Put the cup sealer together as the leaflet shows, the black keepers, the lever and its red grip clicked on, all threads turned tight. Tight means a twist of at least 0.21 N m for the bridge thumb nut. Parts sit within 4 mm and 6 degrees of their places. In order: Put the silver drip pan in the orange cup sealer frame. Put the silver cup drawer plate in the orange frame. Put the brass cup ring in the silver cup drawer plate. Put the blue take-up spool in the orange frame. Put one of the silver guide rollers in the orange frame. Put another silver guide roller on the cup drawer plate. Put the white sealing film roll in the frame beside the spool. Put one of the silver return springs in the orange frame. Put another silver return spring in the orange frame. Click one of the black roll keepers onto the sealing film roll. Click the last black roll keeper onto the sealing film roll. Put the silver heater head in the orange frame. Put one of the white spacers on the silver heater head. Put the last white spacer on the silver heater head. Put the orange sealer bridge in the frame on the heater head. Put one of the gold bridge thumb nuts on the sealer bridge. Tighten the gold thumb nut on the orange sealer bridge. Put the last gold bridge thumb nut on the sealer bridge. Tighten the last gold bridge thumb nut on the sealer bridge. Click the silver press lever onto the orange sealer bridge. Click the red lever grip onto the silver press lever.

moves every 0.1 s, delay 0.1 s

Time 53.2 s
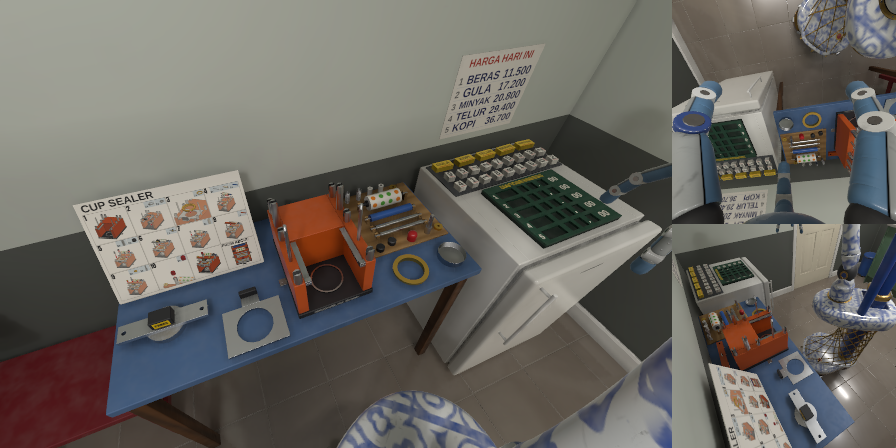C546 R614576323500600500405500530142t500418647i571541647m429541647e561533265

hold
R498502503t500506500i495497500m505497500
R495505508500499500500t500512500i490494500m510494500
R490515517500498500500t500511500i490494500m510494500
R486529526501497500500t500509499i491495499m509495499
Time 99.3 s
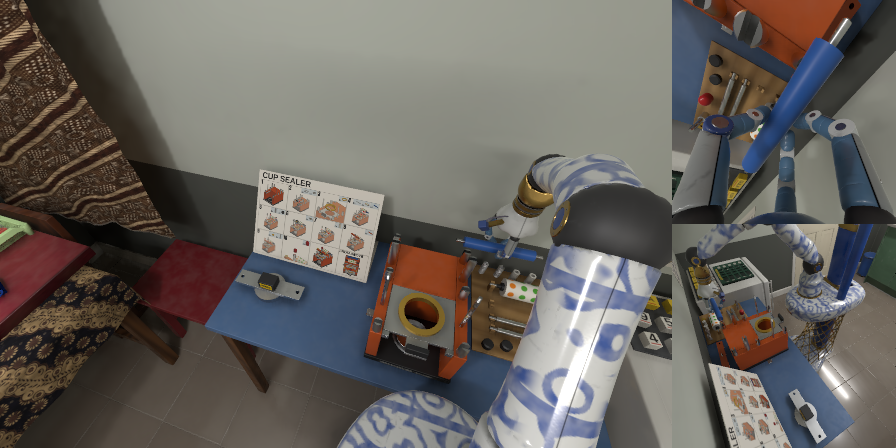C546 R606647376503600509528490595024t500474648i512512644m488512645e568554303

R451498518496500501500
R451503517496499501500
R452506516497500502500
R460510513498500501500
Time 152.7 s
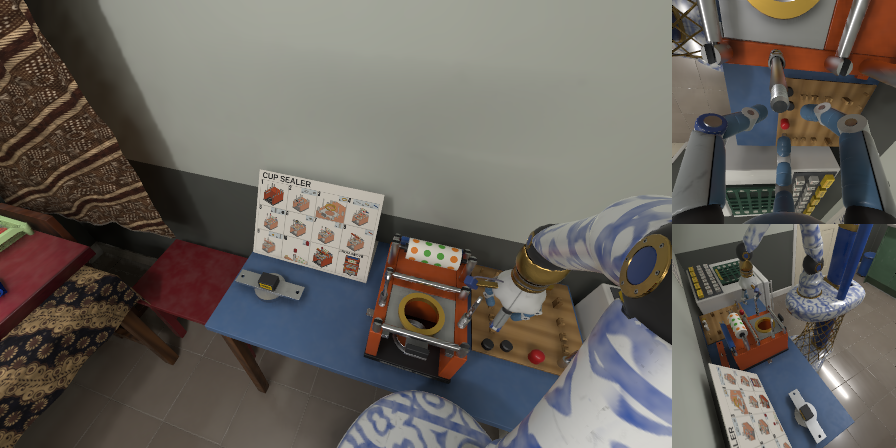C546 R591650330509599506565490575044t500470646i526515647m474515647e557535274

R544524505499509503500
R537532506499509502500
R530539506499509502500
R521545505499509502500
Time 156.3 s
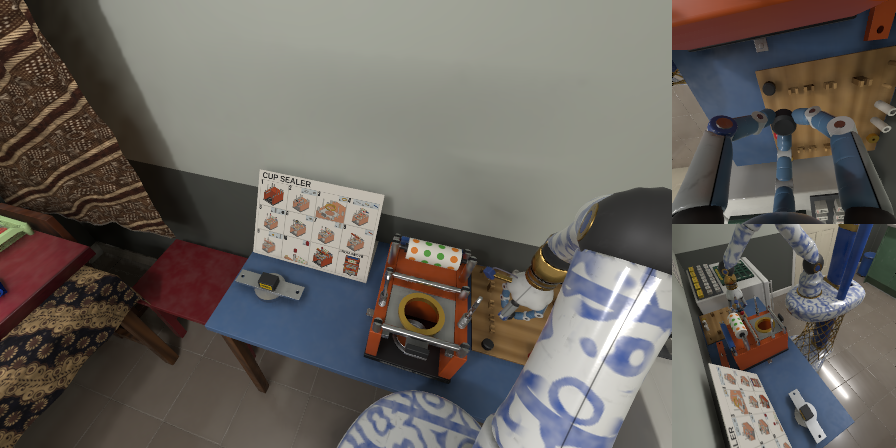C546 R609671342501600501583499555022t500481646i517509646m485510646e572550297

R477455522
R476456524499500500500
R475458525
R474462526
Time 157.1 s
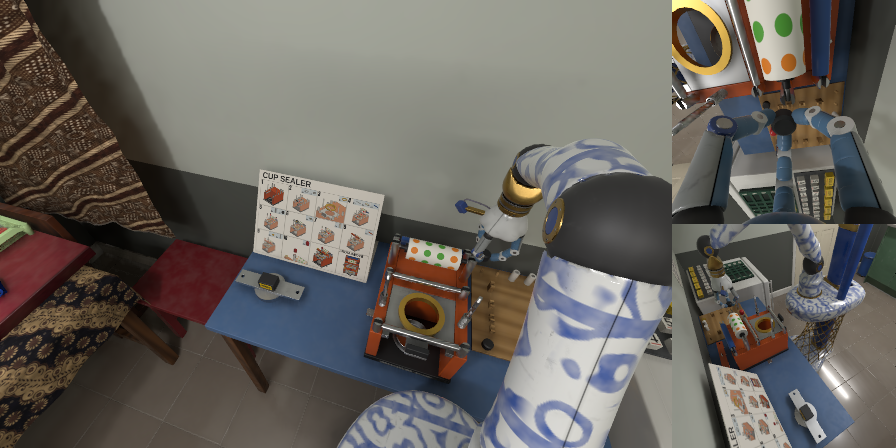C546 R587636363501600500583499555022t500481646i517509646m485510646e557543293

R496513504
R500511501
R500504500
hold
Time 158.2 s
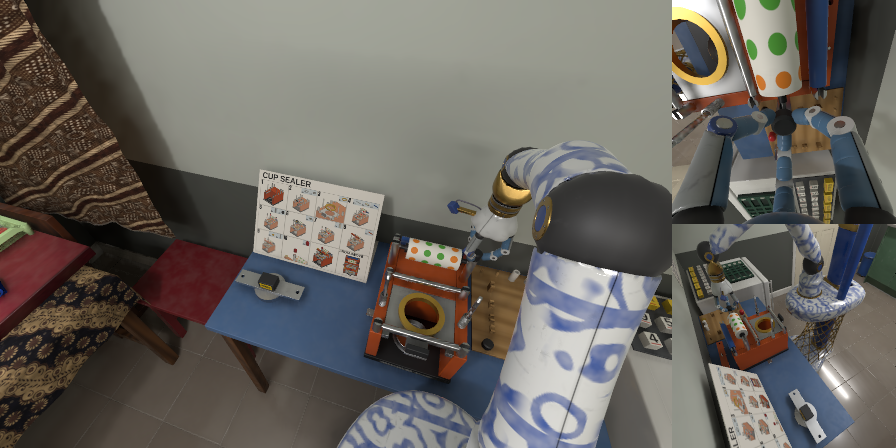C546 R586640365500600501583499555022t500481646i517509646m485509646e557545295

R500506500
R500507500
R500507499i470484478m529482479
R500507500
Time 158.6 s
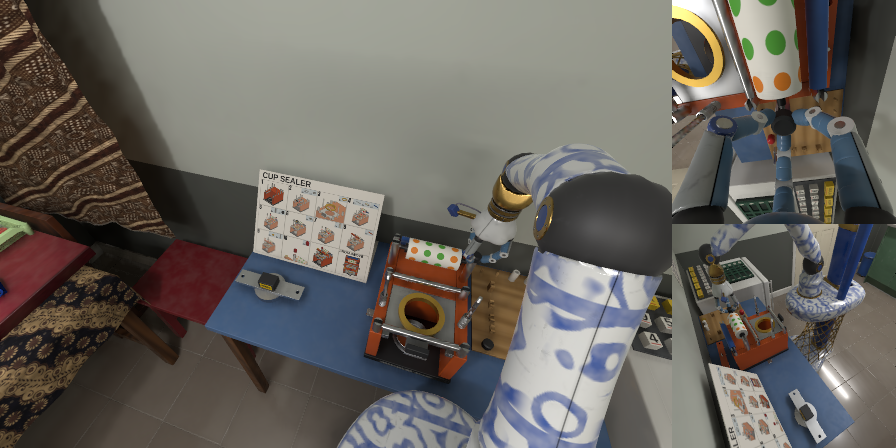C546 R586643365500600502583499555022t500481646i516510646m484509646e557545296

R500507500
R500508500
R500509500
R500510500
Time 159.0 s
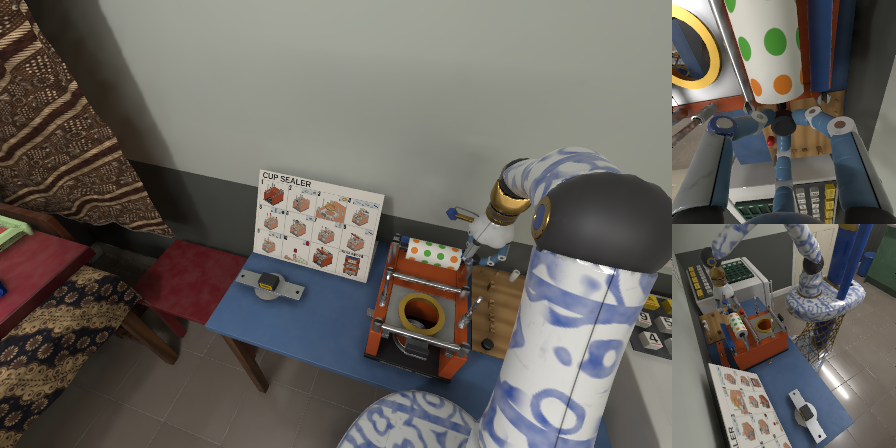C546 R586645365500600502583499555022t500481646i516510645m484509646e558546297

R501511500
Ri471483480m530483479
hold
R501506500
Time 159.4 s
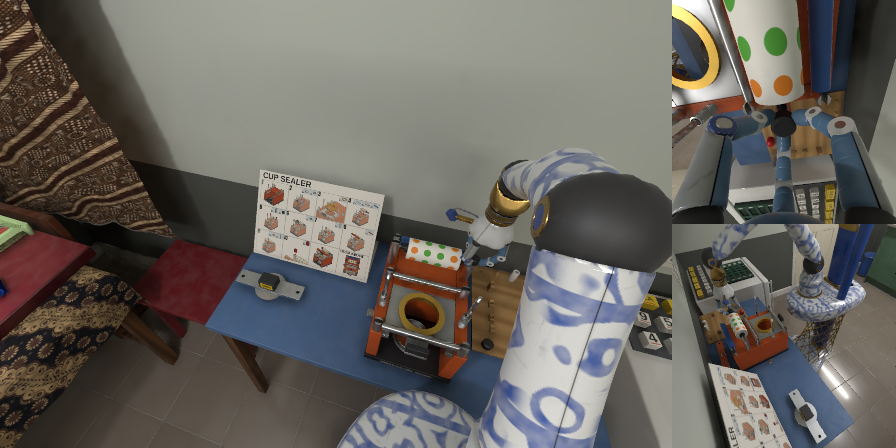C546 R586646365500600502583499555021t500480646i516509645m484509646e558546297

R500502500
R500500500
R501497500
R501496500
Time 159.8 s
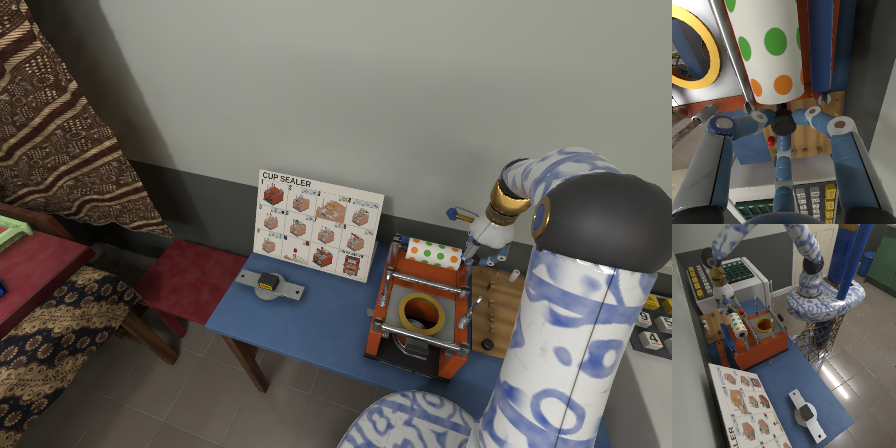C546 R586645365500600502583499555022t500480646i516509646m485509646e558546297

R501496500
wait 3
Rt500513494i484491491m516491491
R501497500t500501500i499500500m501500500
Rt500499500i501500500m499500500
R500494500t500499500i501501500m499501500
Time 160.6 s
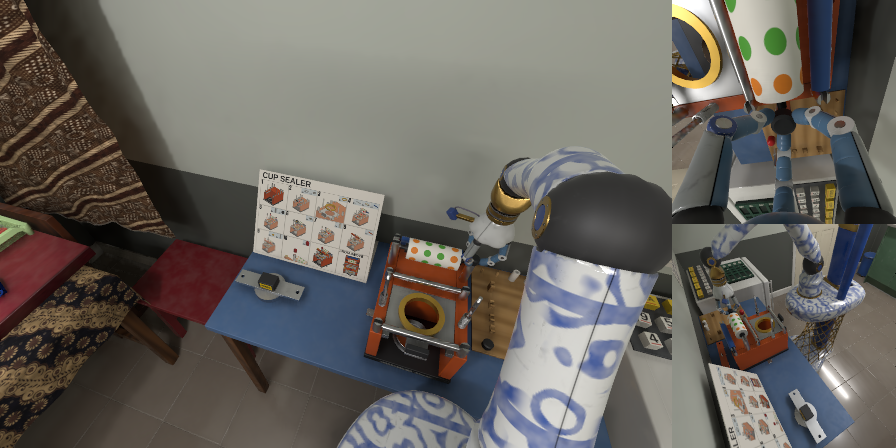C546 R586645364500600502583499555024t500479647i517509646m484509646e558546296

R500484500t500499499i501501499m499501499
R501474500t500499499i502501499m498501499
R505479498500498500500t500492500i507505500m492505500
R512490495500497500500t500493500m492505500
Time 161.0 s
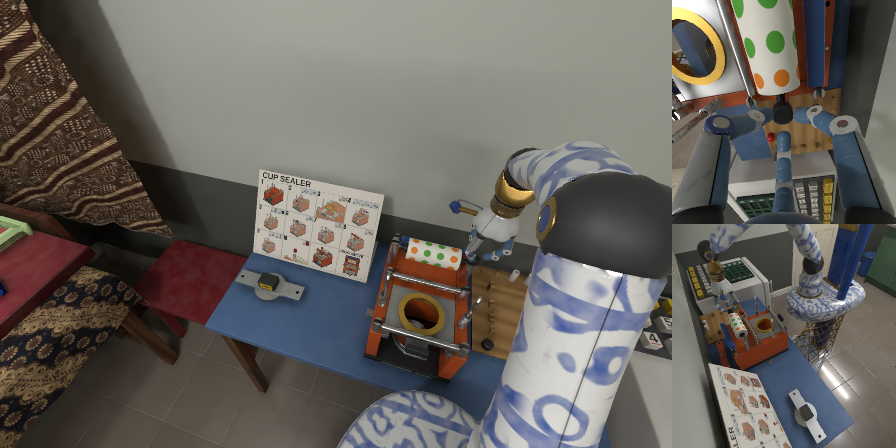C546 R586638365500600502583499555028t500477646i519511646m482510646e557544294

R522506489499493500500i505503500
R529520483499490500500m497502500
R529531479500487500500i502501500
R525536476500485500500
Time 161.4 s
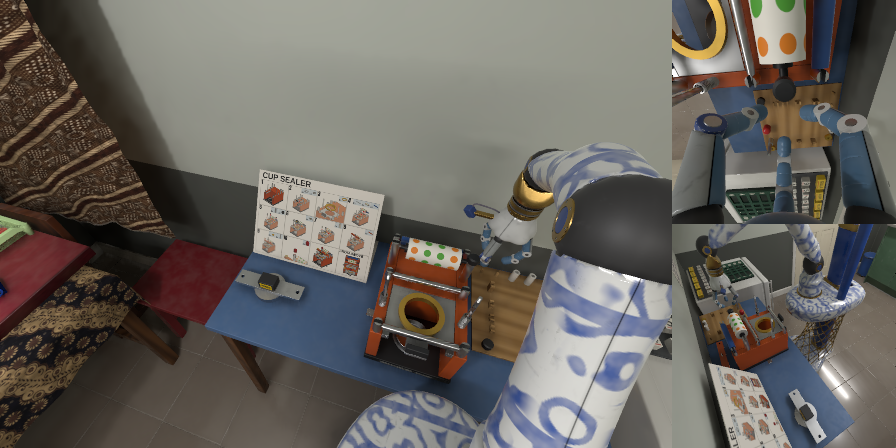C546 R593638361500600502579499562043t500470646i525515646m475515646e561544293

R520539474500483499500
R515541474499482499500
R511542475499483499500
R508543475500483500500
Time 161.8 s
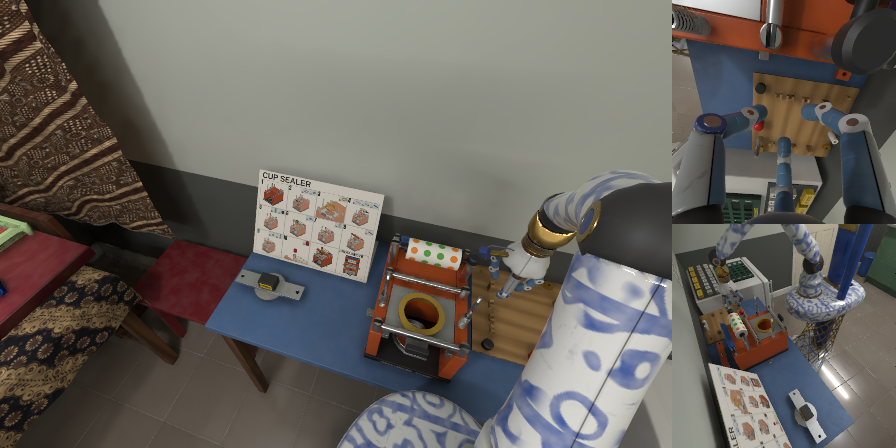C546 R604657350500600501559499581044t500470646i526515646m474515646e568547294

R504544475500484500500
R502545476500485499500
R500546481500487499500
R499544485500490500500
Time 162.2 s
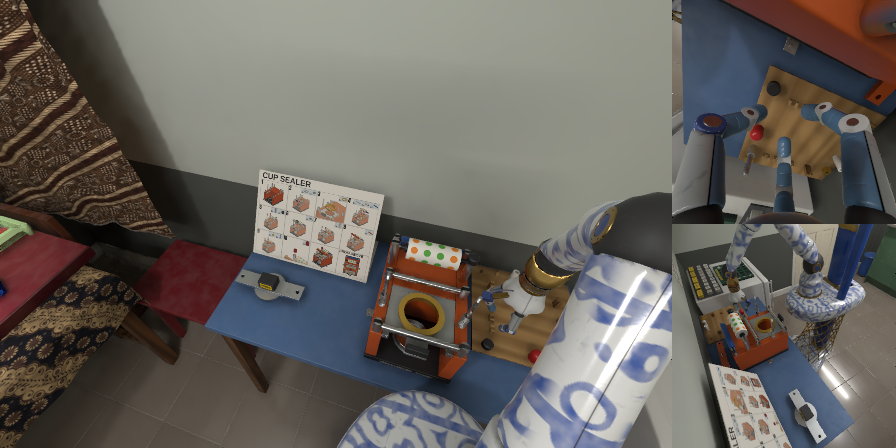C546 R606674340500600500540500592045t500470646i527515646m474515646e576552297

R499535491500494500500
R499525497
R499513500
R500504500
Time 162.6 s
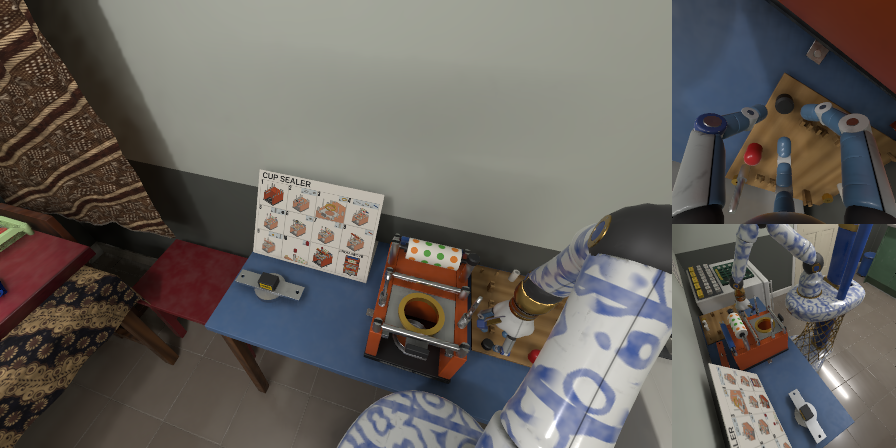C546 R606692335500600500528500596045t500470646i527515646m474515646e582560302

hold
hold
hold
R500511500t500504500i496498500m503498500
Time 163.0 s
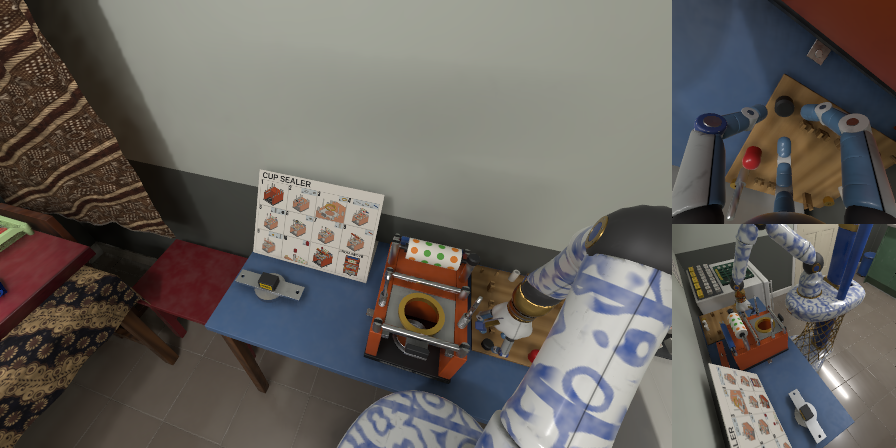C546 R606694335500600500528500596045t500470646i527515646m474515646e583560302

R499522500500501500500
R500523501t500504500
R500518500t500504500i496498500m503498500
R500509499t500504500i497498500m503498500
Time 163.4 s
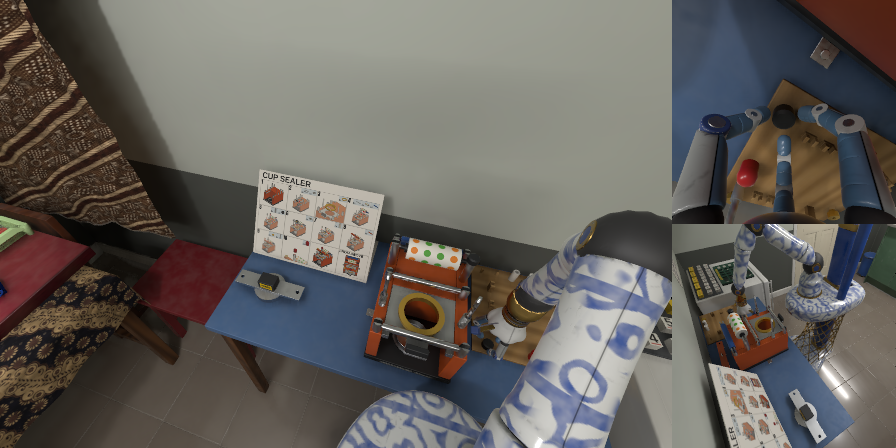C546 R606702335500600500529500596037t500474646i523513646m477514646e585565305

Rt500504500i497498500
Rt500504500i496498500m503498500
Rt500504500i497498500m503498500
R500500500t500504500i496498500m503498500
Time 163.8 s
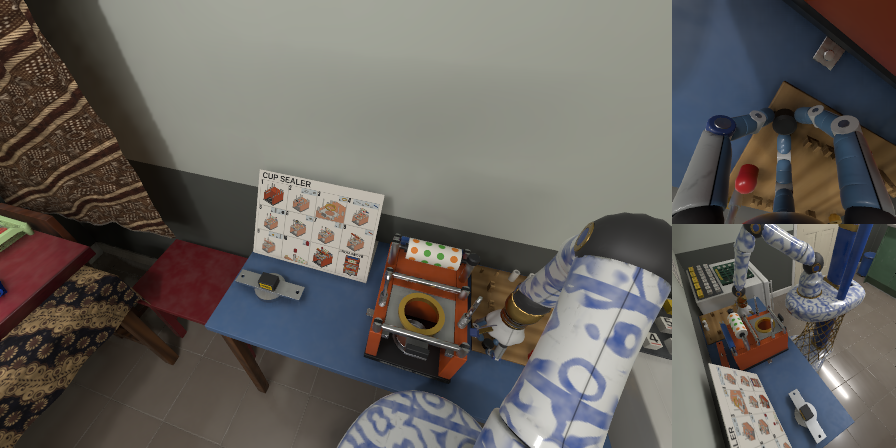C546 R606703335500600500529500596028t500479646i519511646m480511646e586567306

Rt500499500i501500500m503498500
Rt500504499i495497498m504497499
Rt500514494i483490491m516491492
R500498500t500519491i477487486m521488487
R500486500
R500471500500499500500i479487487
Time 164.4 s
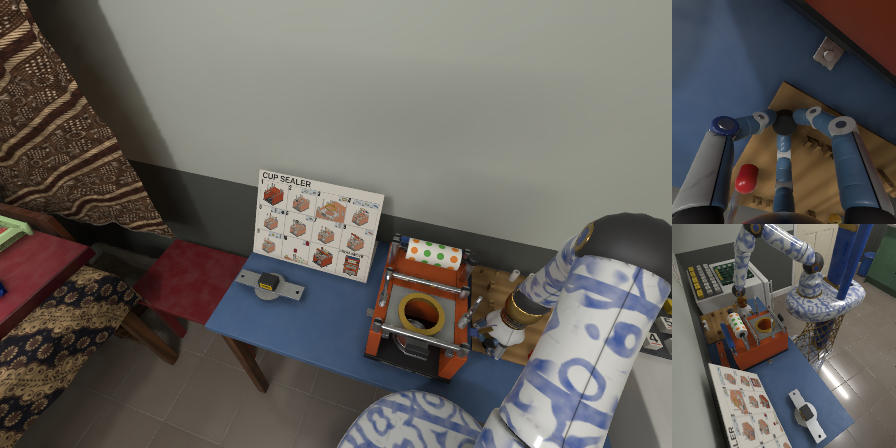C546 R606703335500600500529500596022t500482646i517510646m483510646e586567306

R500459500500497500500
R499452501500495500500t500519489i477485485m523487485
R498449501499494500500t500521488i474484483m526485483
R497448502499493500500t500523486i471483479m528484480
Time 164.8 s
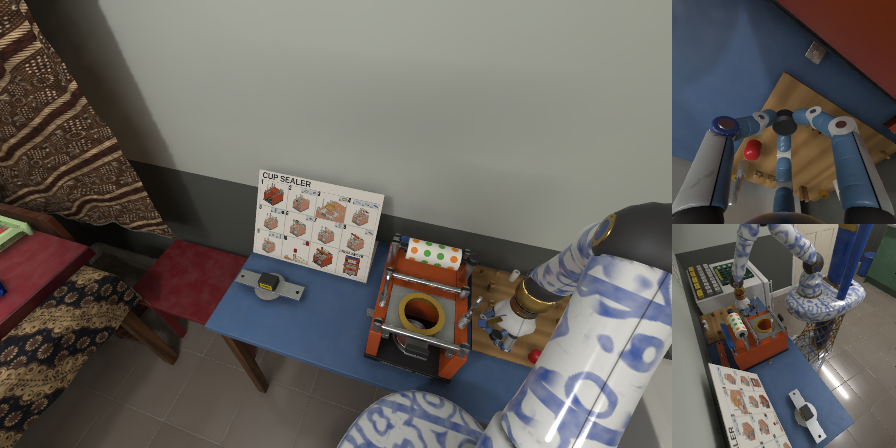C546 R606687335500600501525499597022t500482646i517510646m483510646e580556298

R495447504499492500500
R492448505499492500500
R487449509500492501500t500522487
R482452512500492501500
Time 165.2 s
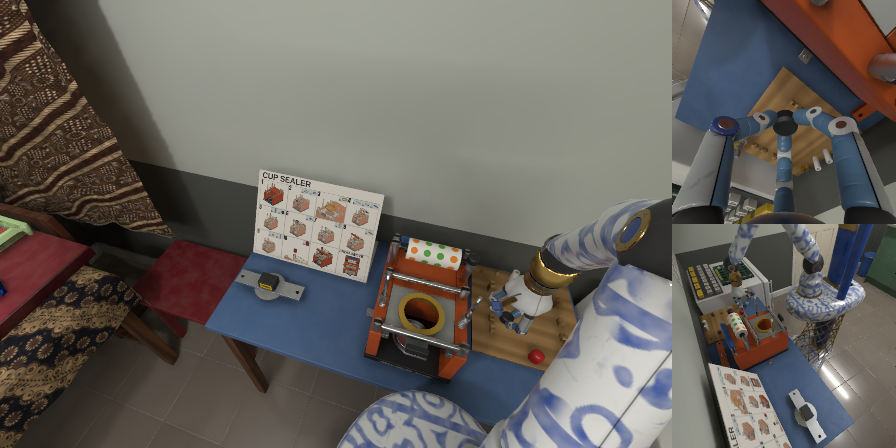C546 R604666336501600500515499599021t500483645i517511646m484510645e571544287

R475458517499492500500
R469464522499492500500
R463473525499493501500
R460480527500494501500
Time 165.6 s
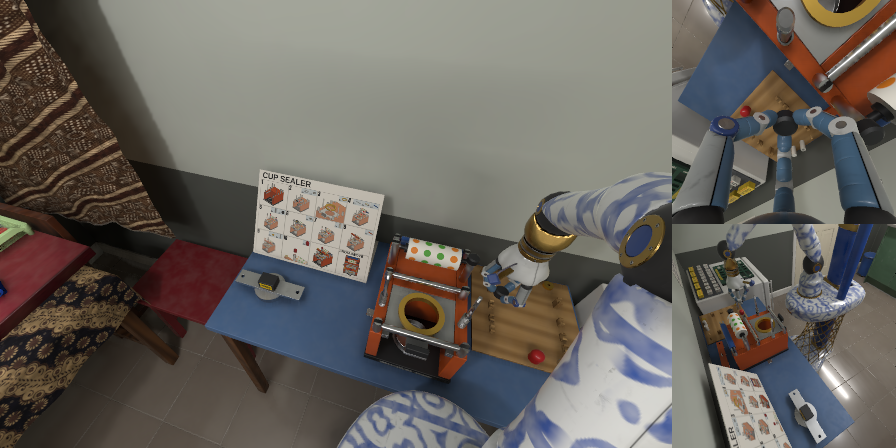C546 R595647342501600500503500600021t500483645i517511646m484510645e563538281

R457486529500495500500
R456490529500497500500
R456494530500498501500t500520489i474483482m525485482
R456495530t500516492i478485487m521487487
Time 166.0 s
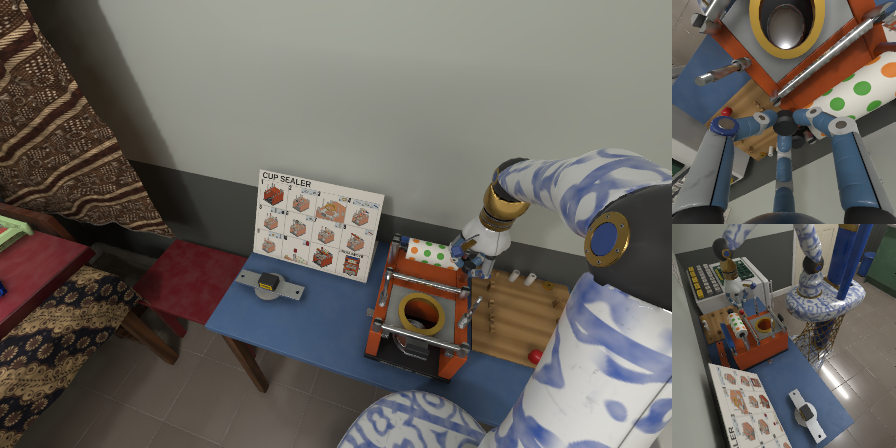C546 R575638355501600500495500600021t500483645i517511646m484510645e558539284

R456496529
R456497529t500516492i479487487m520488488
R457497529t500518490i476486484m522486485
R459497528t500517491i477486486m521487487
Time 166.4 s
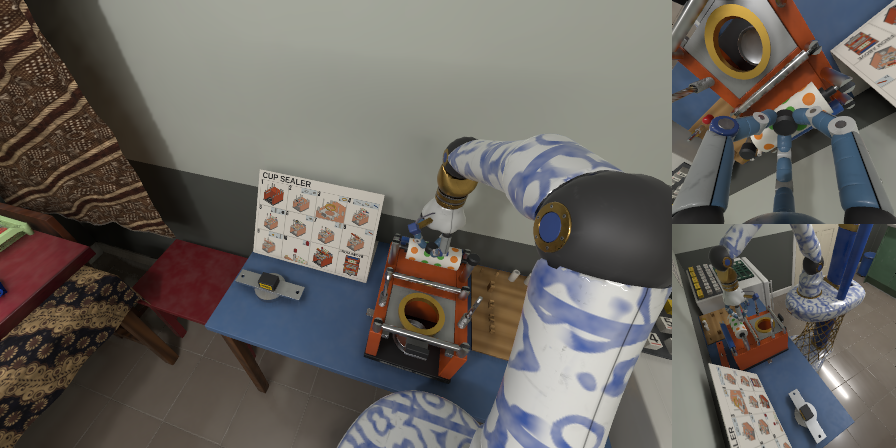C546 R555636368501600500494500600022t500482646i517510646m484510645e553543293

R466499523
R476503516t500520489i475485483m524486484
R488509509t500522488i472483481m526484482
R496513503t500517492i478487487m520488488
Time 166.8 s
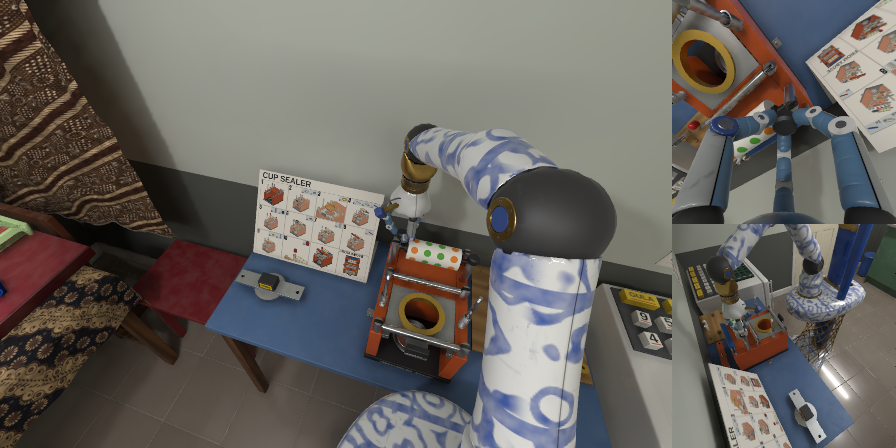C546 R540636378501600500494500600022t500482646i517510646m484510645e548548301

R500509500t500516492i479487487
hold
hold
R500500500
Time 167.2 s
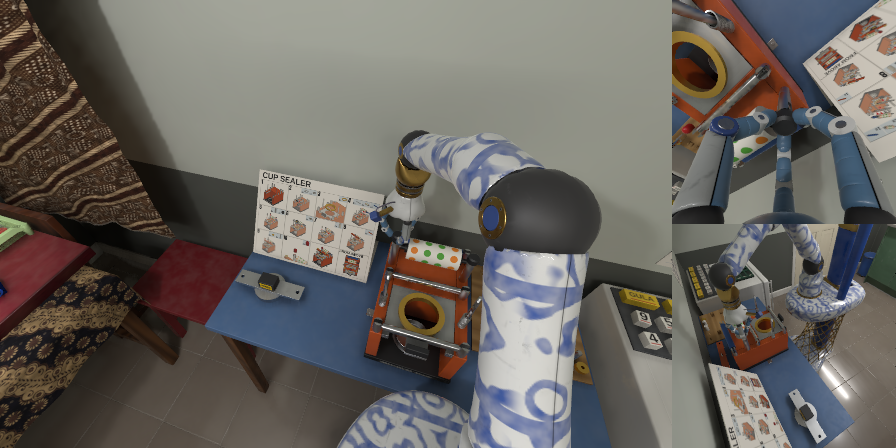C546 R539640379500600500494500600022t500482646i517510646m483510645e548549302

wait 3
R500501500
R500503500499500501500
R500507500
R500511500
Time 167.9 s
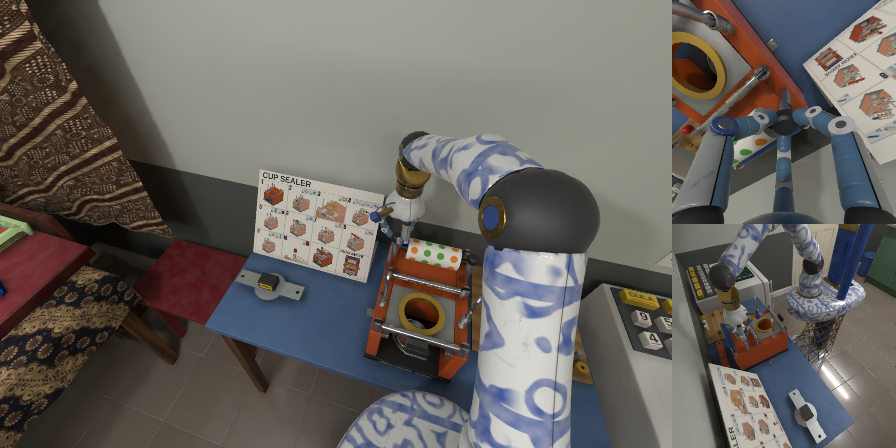C546 R539640379500600500494500600022t500482646i517510646m483510645e548549303

R500511499
R500509500
R500508500
R500509500t500518491i478487487m521488487
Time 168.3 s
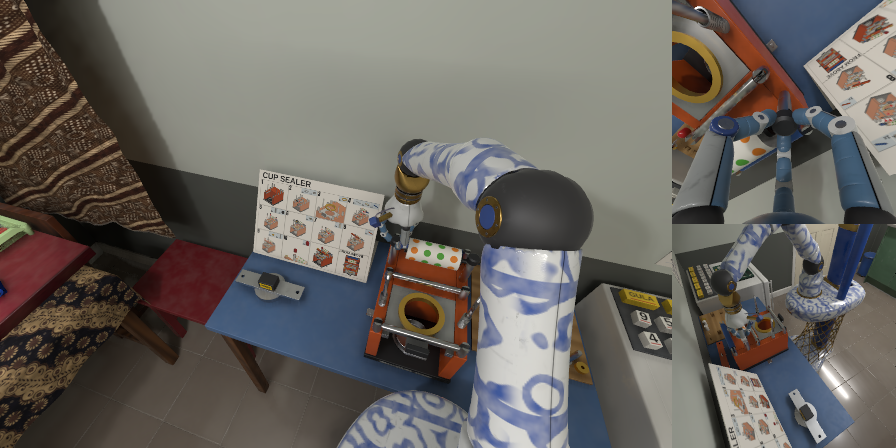C546 R539645379499600500494500600022t500482646i517510646m483510645e548551305

R500511500t500520489i475485484m524486485
R500511500t500522487i473484481m526485482
R500511500t500523487i471483480m528484481
R500510500
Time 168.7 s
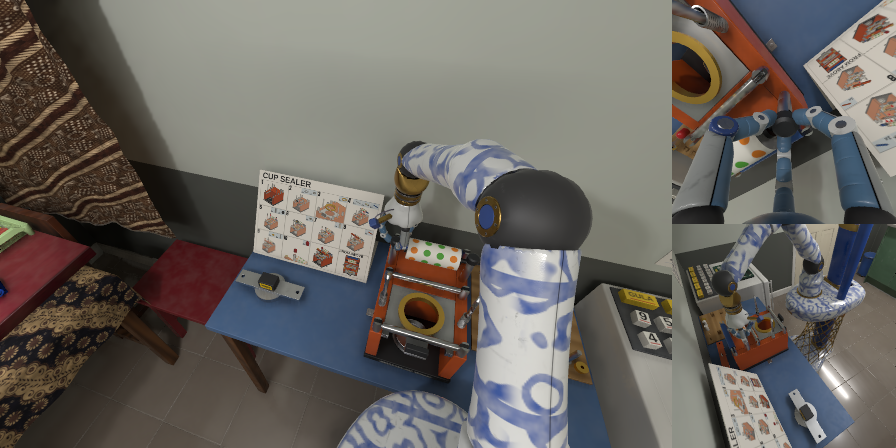C546 R539646379499600500494500600021t500482645i517510645m484510645e548551305

R500506500
R500502500
R500500500
R500497500
R500496500
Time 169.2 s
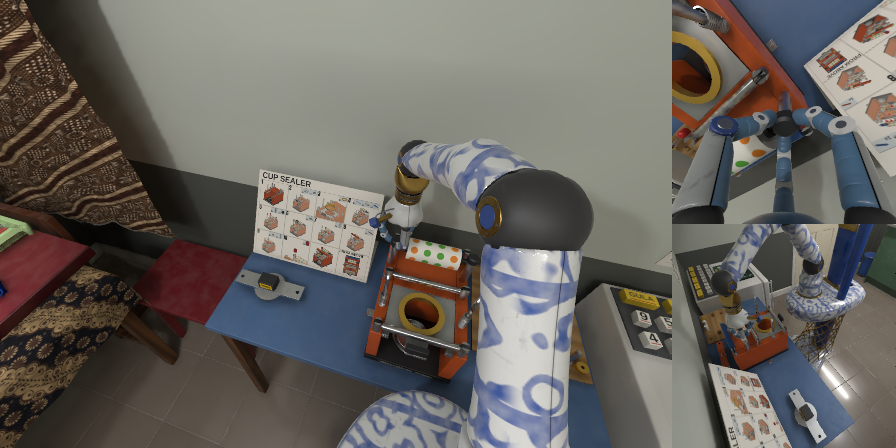C546 R539645379499600500494500600021t500482645i517510645m484510645e548551304

R500496500t500521489i474485482m525485483
Rt500522488i472484481m526485482
R500496500t500523487i471483480m528484481
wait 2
Rt500512495i484491492m515491492
R500497500t500501500i499500500m501500500
Rt500499500i501500500m499500500
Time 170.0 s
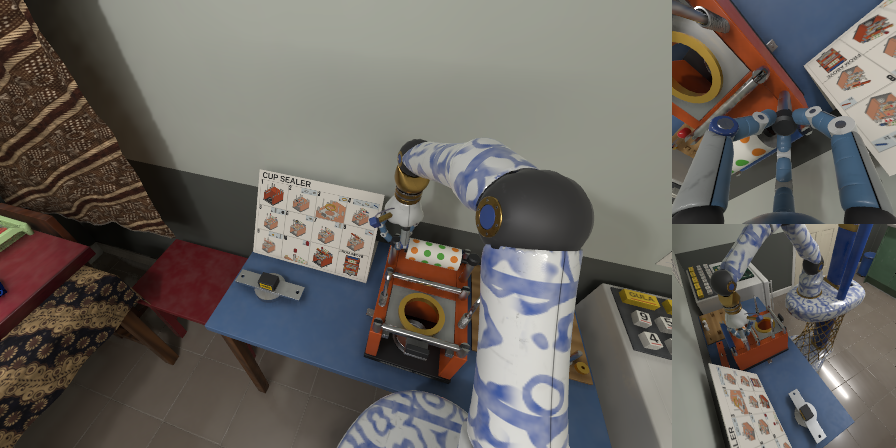C546 R539645378499600499494501600022t500482646i517510646m483509645e548551304

R500495500t500499499i501501499m499501499
R500489500t500499499i501501499m499501499
R500484500t500498499i502501499m498501499
R501485499t500493500i505503500m495503500
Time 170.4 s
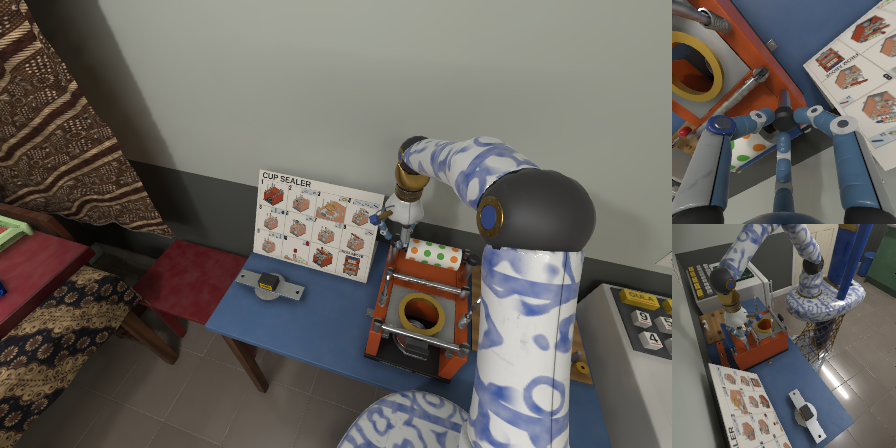C546 R539642379499600500494500600026t500479646i519511646m482511645e548550303

R501488500t500493501i505503501m495503501
R500493500i504503501m496503501
hold
Rt500499500
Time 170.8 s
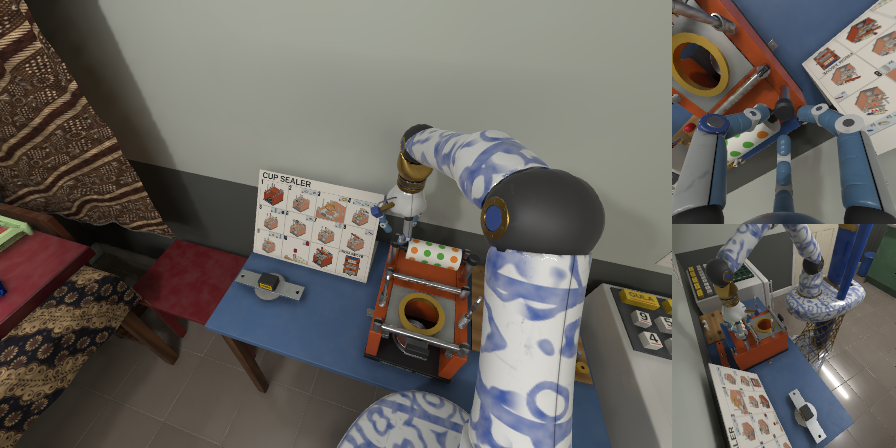C546 R539637379499600500494500600039t500472646i523514646m477513646e548549302

Ri501500500
R499500500t500497500i503501500m497501500
R493497501500502500500t500492500i508504500m492504500
R484496502500504500500t500487500i512507500m488507500
R469501502501507500500t500488500i511507500m489507500
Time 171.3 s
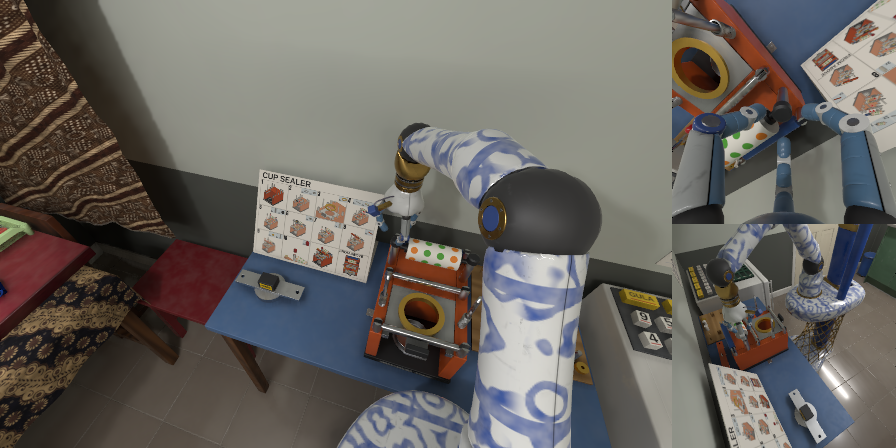C546 R537636379499600499496500600051t500466647i529517646m471517646e548549302

R457507502501509500500t500492500i507504500
R451512502500512500500
R451516502501514501500
R451518502501514501500
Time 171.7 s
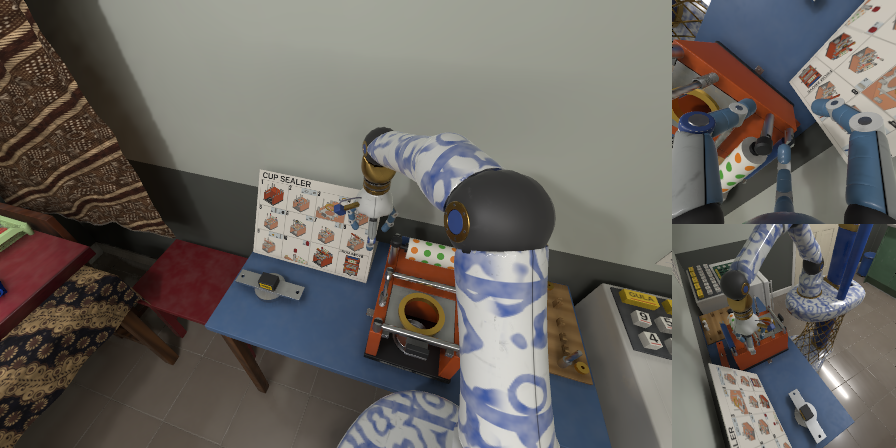C546 R518640380500600500512500599071t500456647i538522646m463522646e540551304

R452518501501515501500
R452520501501516501500
R452521501501516501500
R453522500501516501500
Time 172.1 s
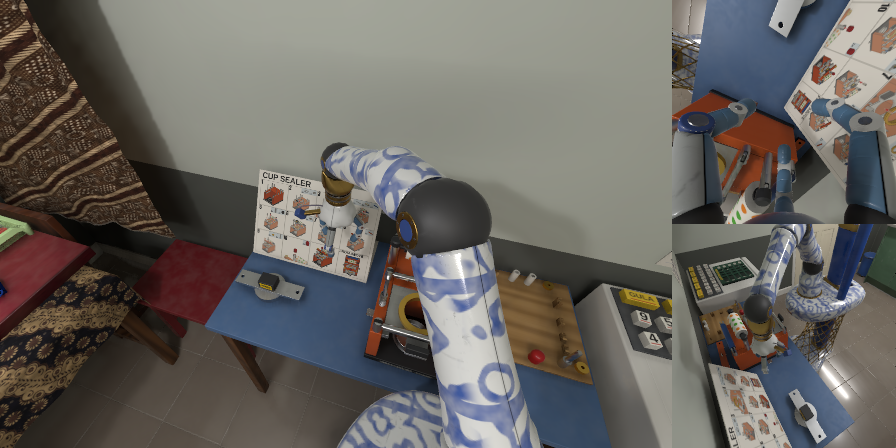C546 R497648380499600501535499594072t500456647i538522646m462522646e529557308

R453523500502516502500
R454524500502516502500
R455525499501515502500
R456527499501514502500
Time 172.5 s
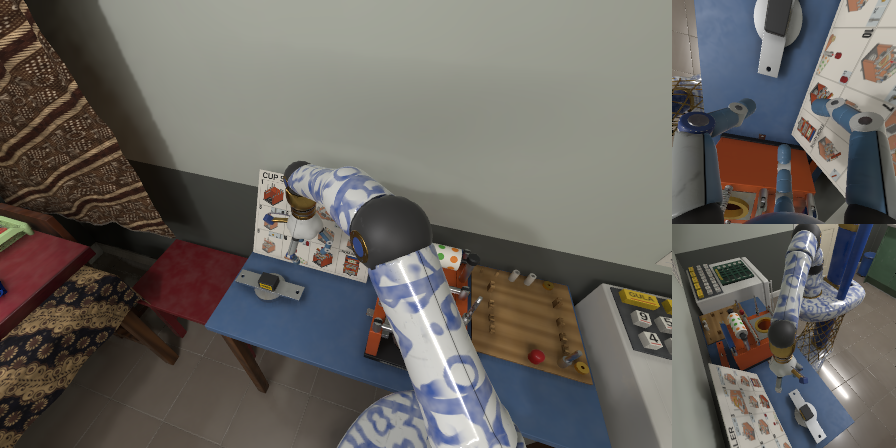C546 R479657380498600503554499584072t500456647i538522646m462522646e517565312

R457528499501513501500
R457529499501511501500
R460531499501509501500
R466533499501506502500
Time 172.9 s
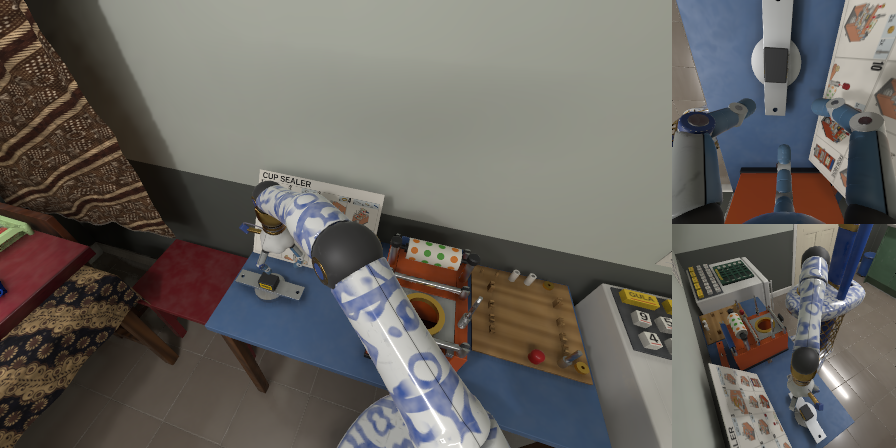C546 R457671379497600504571499570072t500456647i538522646m462522646e504579314

R474534499
R486530500
R495524500
R500513501
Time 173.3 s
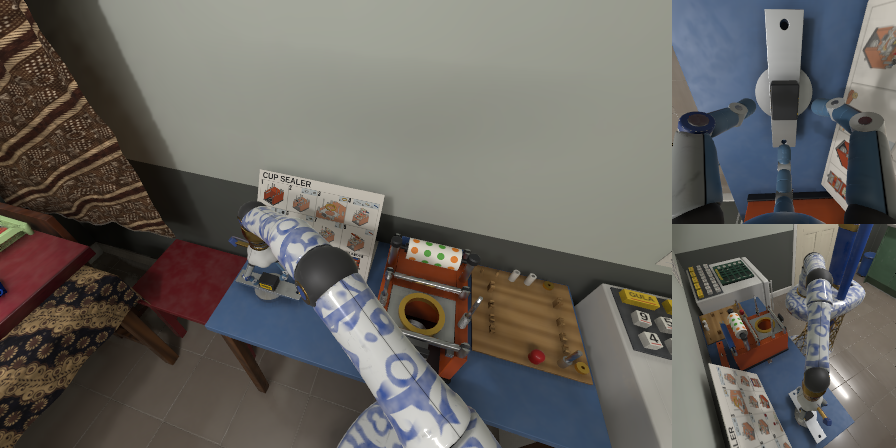C546 R448684379497600504574500568072t500456647i538522646m462522646e497594315

R501504501
hold
hold
hold
R499510500t500506500i495497500m504497500
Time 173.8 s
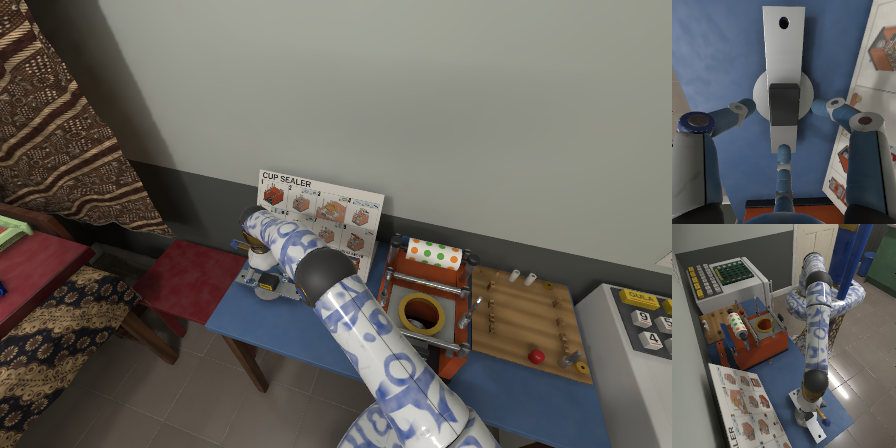C546 R448687379496600505573500568072t500456647i538522646m462522646e496596316

R498519501500500499500t500511500i490495500m509494500
R498521502t500512500i490494500m510494500
R499518501t500512500i490494500m510494500
R500510500t500512500i490494500m510494500
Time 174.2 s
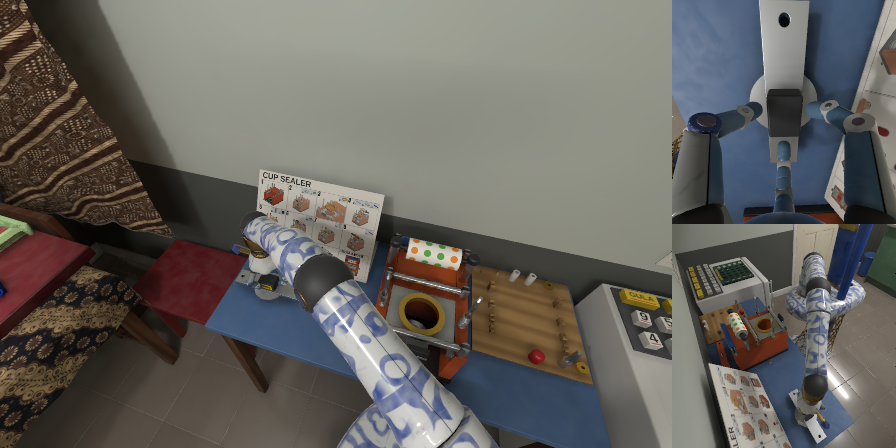C546 R447693379497600505573499568058t500464647i532519647m468519646e495602316

Rt500509500i496497500m510495500
Rt500502499i498498499m502499500
Rt500511495i486490493m511493494
Rt500521490i474484486m523486487
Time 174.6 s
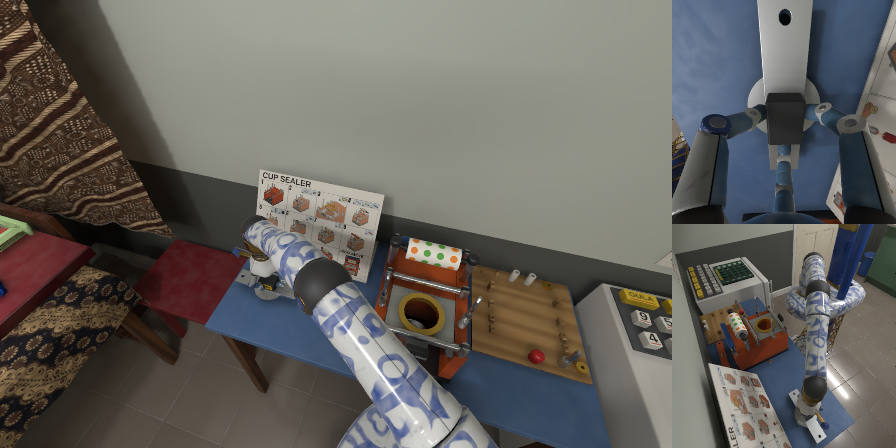C546 R447696380497600505573499568043t500471648i527516648m476515647e495604317

Rt500528486i467480480m530482481
Rt500527487m529483482
Ri469479481
R500497500t500526488
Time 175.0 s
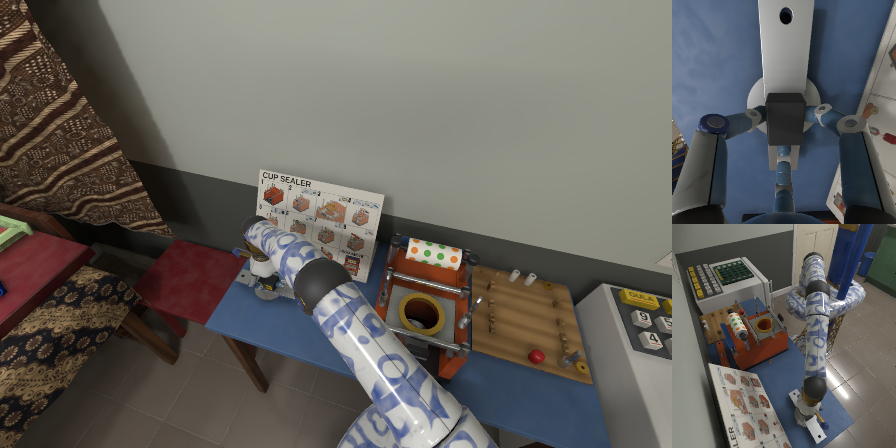C546 R447696380497600505573499568039t500473646i524516646m477513646e495604317

R500485501
R501469501
R502455500
R505446498
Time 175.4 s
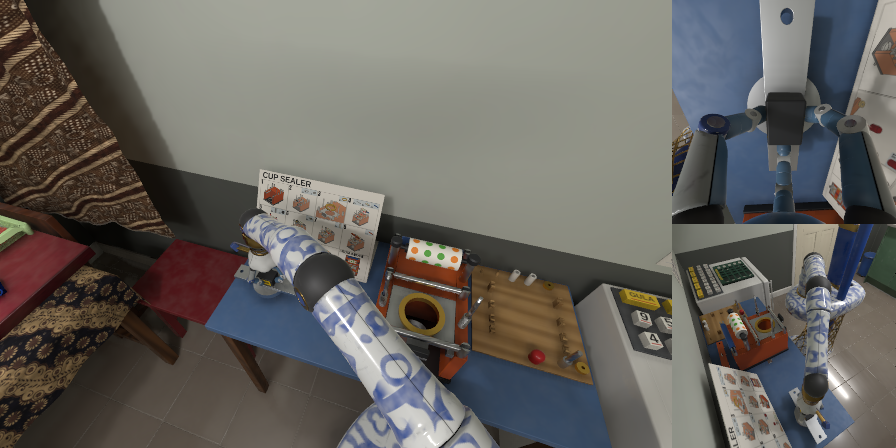C546 R447688380497600505573499568039t500473646i524516646m477513645e496600316

R511443498
R518445496i470478481
R524449495i470477481m528485484
R528452493
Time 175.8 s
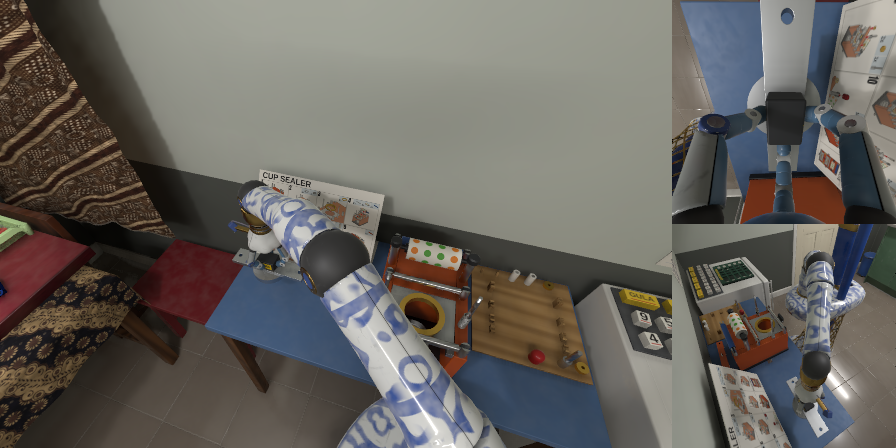C546 R452668379497600505573499568039t500473646i524516646m478513645e500582313

R533455491
R537458490500499500500
R539461489
R541463488
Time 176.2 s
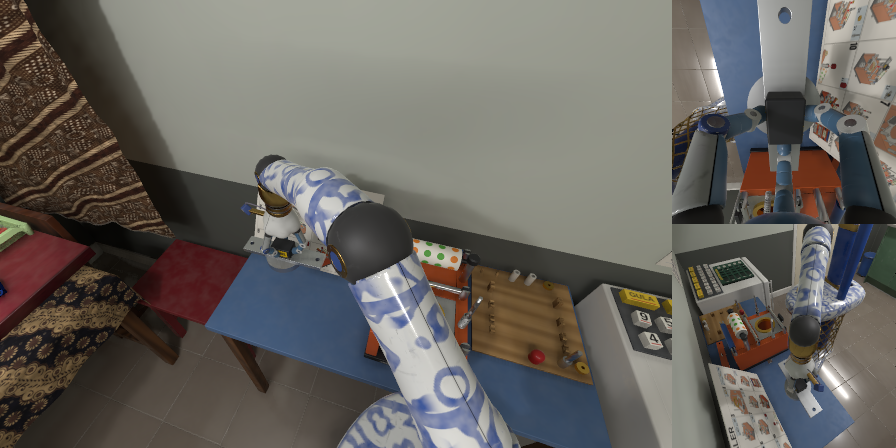C546 R465650376496600506573499568039t500473646i525515646m478513645e510563306

R543466487
R545468485
R545470484
R546472483
